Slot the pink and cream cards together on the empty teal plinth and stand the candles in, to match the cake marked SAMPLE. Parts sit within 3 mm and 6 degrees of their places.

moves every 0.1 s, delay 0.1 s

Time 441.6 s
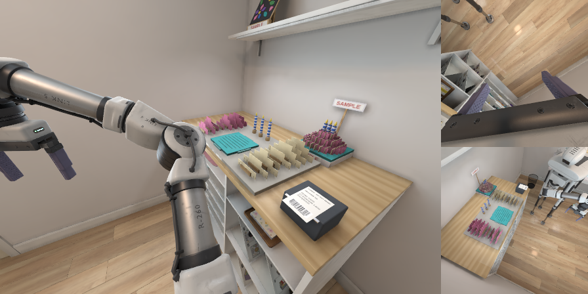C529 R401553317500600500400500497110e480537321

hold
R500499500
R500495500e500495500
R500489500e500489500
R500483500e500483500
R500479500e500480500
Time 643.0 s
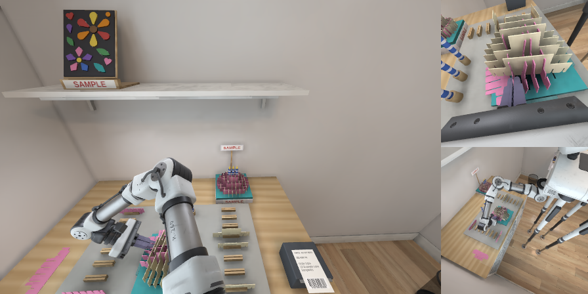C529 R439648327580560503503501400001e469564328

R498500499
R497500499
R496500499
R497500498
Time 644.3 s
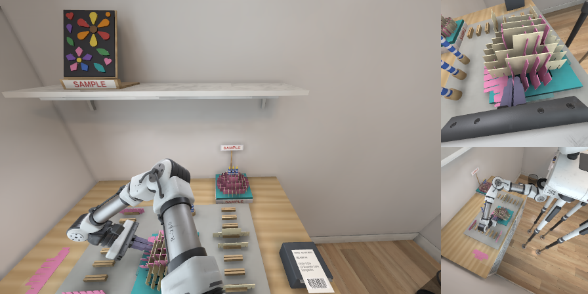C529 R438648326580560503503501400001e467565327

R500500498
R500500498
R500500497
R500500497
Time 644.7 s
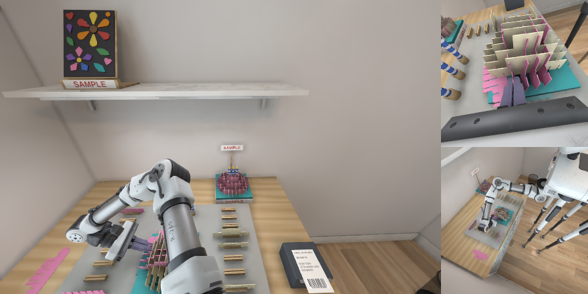C529 R438648325580560503503501400001e467565327

R500500497
hold
R500500497e499497499
hold
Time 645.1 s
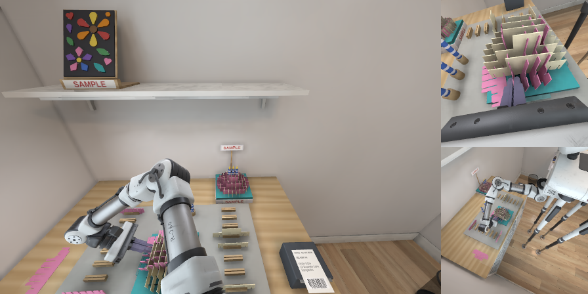C529 R438648324580560503504501400001e467565327

hold
R500500500
hold
hold
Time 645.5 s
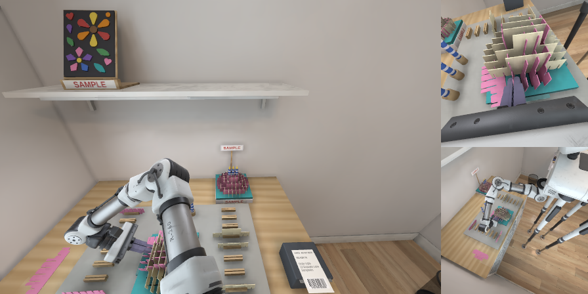C529 R438648324580560503503501400001e467564327

R500500501
R500500502
R500500503500501500500
R499499503
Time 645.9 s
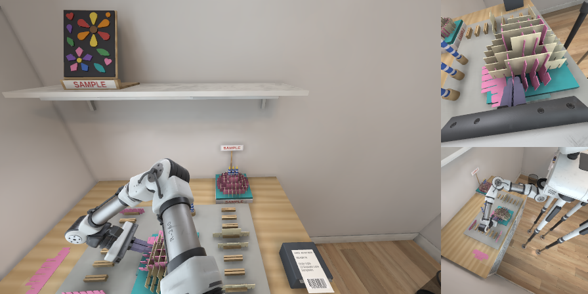C529 R438648325580560503503501400001e467564327

hold
R500500501
R500500501
hold
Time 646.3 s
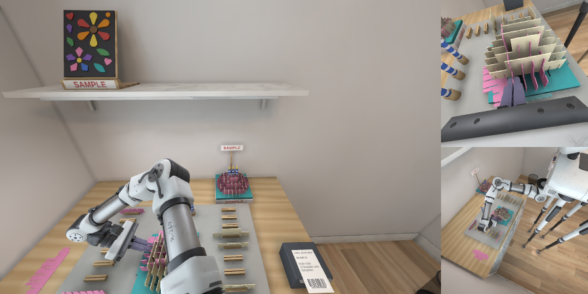C529 R438648325580560502502501400001e467564327

hold
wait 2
R500501500
R500503500
R500503500
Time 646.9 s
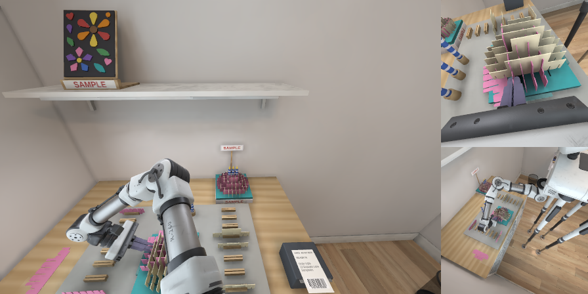C529 R437648325580560502502501400001e467565327

R500503500
R500503500
R500503500
R500503500
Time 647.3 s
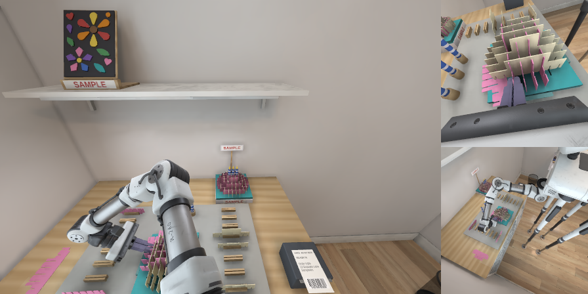C529 R438649326580560502502501400001e467566327

hold
R500501500
hold
hold
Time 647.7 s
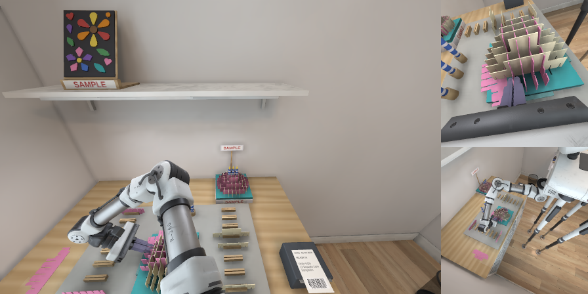C529 R438650326580560502502501400001e467566327

R500500500500500500510
R500500500500500500508
hold
hold
hold
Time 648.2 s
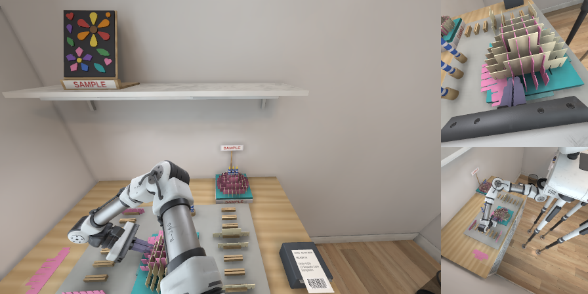C529 R438650326580560502502501400005e467566327

hold
hold
hold
R495497499
R490493499
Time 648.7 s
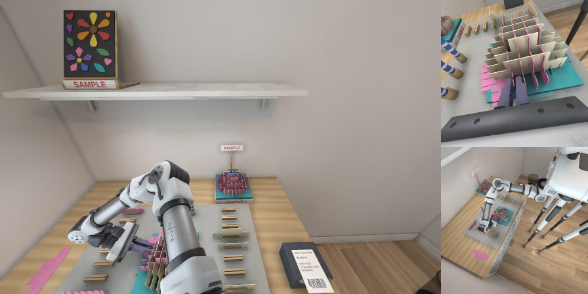C529 R437650326580560502502501400008e467566327

R488491499
R488491500
R488491500e491496495
R488491500e490494494
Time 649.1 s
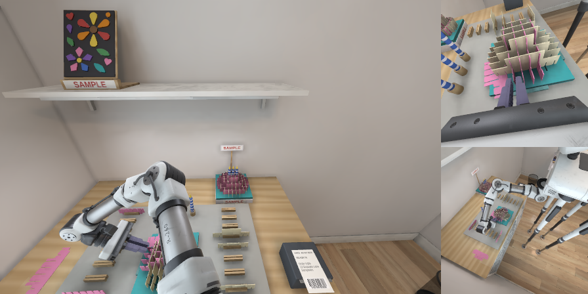C529 R432646325580560502502501400008e464566326

R492490500e494495496
R495489500
R494483500
R492474499
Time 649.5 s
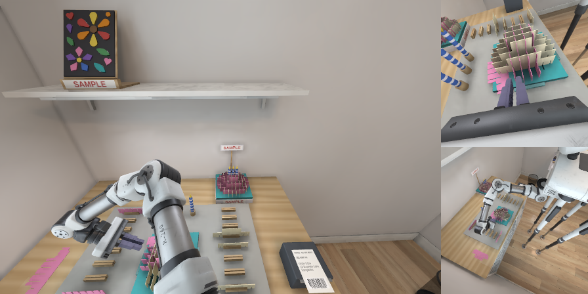C529 R429642325580560502502501400008e461564324

R489466499500499501500e498480494
R487462499500498503500e499474492
R485463500499496506500e501472491
R486466500498494509500e507474494
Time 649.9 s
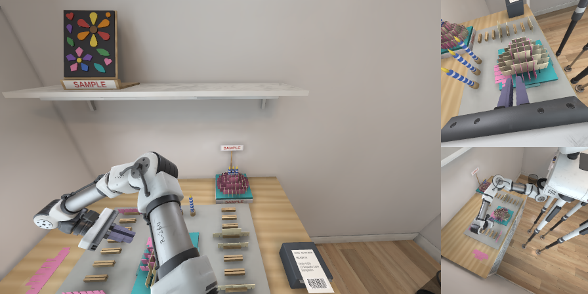C529 R424628325578563504504501400008e461556322

R486470500497491512500e513474496
R486473499496489515500
R486478499496487518500
R486482500496486520500
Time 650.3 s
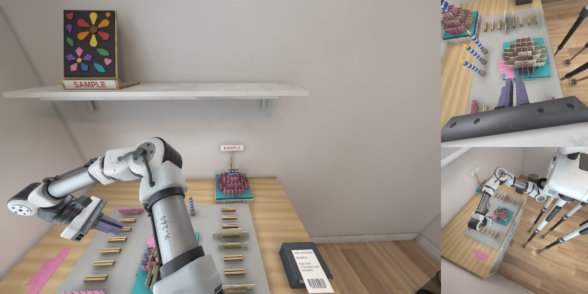C529 R418615325564576511518498402008e466545320

R486485499495485522500e534493509
R485487498495483524500e539507516
R485489498494482526500e543516519
R485491497494481527500e544525520
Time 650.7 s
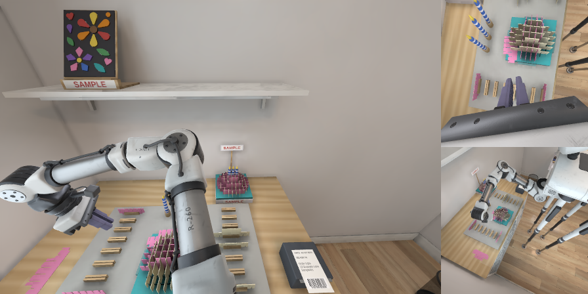C529 R412609324532593517541502409008e480542324

R485493497494481527500e545533520
R485494496493480528500
R485495495493480529500
R486495494493480529500
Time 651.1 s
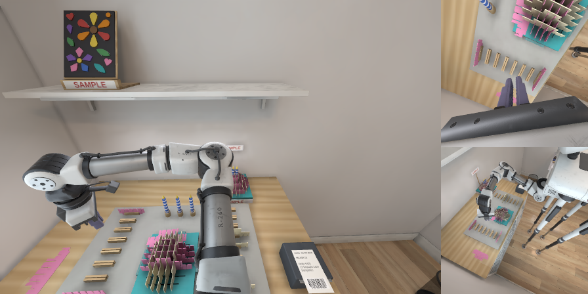C529 R406606323489599511562515423008e498554331

R487495494493480529500e543547506
R487495494494480529500e536550502
R488496493494481527500
R490496492494483525500
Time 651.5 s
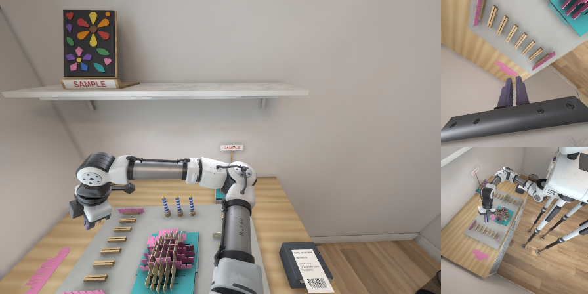C529 R400603320449586494571538440008e515572334

R492496493495486521500
R494497495496489517500
R496498497498492511500
R498500498499495506500
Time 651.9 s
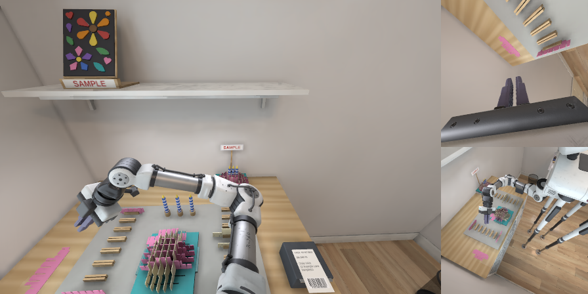C529 R398601318430568478568554451008e522593333

R499500499499498503500
hold
hold
hold
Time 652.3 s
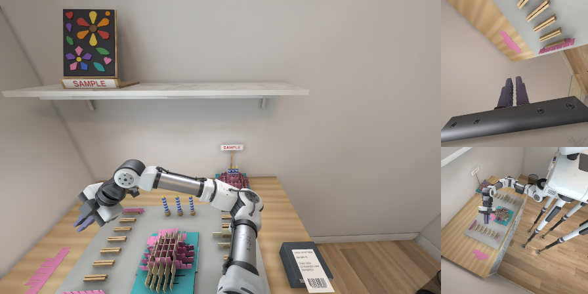C529 R397601318428565475567557452008e523598332

R499500500
R497498500501501501500
R492494501501502503500
R486489502502503505500
R480483503503505507500e491492503
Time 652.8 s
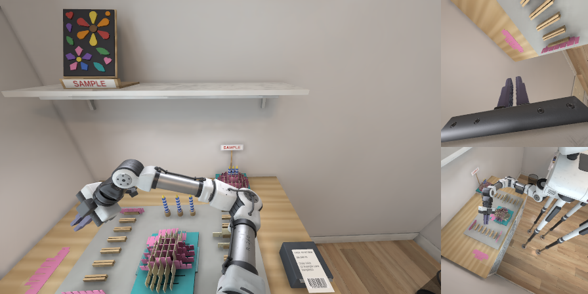C529 R395600318426563477565559452008e522597332

R476476503503506509500e489489504
R472469501503507512500
R468462499503507516500
R465453496503507519500e481492504
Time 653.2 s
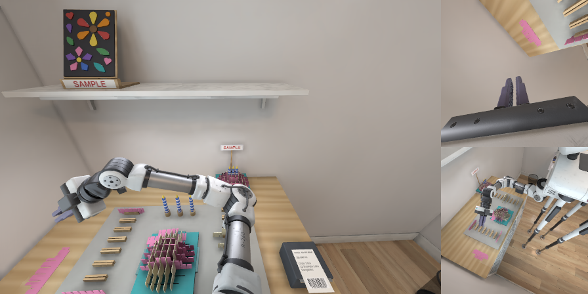C529 R384589319416552487551569449008e517594333

R465445491503505521500e479491504
R467436483503503524500e474490503
R470431476502501527500e473492502
R478438477502500525500e480494502
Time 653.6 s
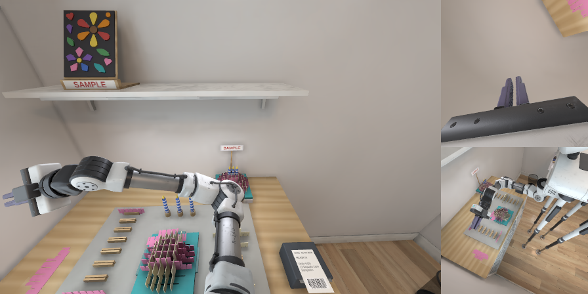C529 R370565314403524494524583450008e508591335

R489457487504502521500e491498501
R497475498507504517500e499501500
R501484501508504515500e502503499
R502486498508502514500e502503499
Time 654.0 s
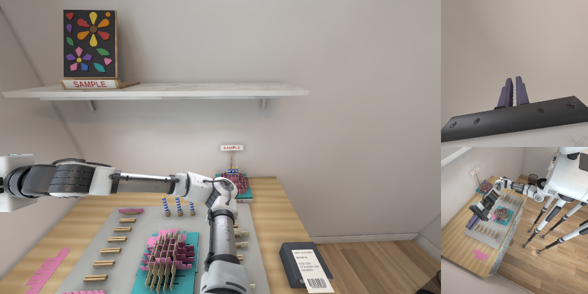C529 R366549309400496497498590457008e502588335

R500484492507499514500e501499500
R498484486507496513500e500493501
R497485480507493512500e497491501
R498490474508491510500e498489501
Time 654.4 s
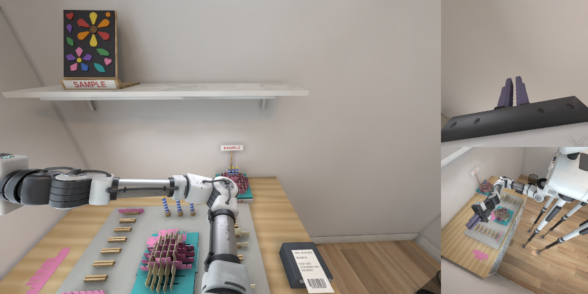C529 R366542305403478493482592466008e503588335

R499498470509489507500e496489500
R500504467511488504500e496489500
R500512467511487501500e496490500
R499519468512487498500e496490500
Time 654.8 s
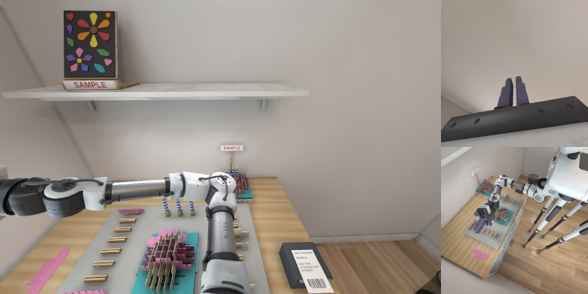C529 R365542292408472474478595476008e502583336

R499526470512487495500
R500532473512489493500e497488500
R500536478513491491500e498489500
R500539483513493489500e499490500
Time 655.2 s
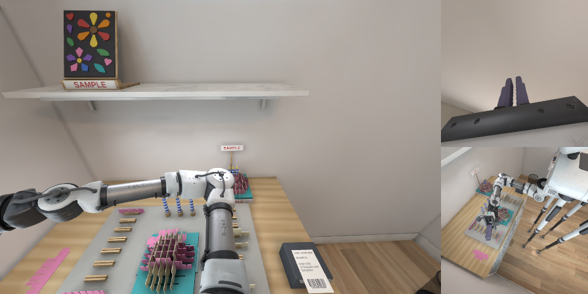C529 R365554280412485455489599490008e500579336

R499543489514494487500e496489499
R499543494513496487500e499490500
R500540499512498487500e497490499
R500537503511500488500e497492499
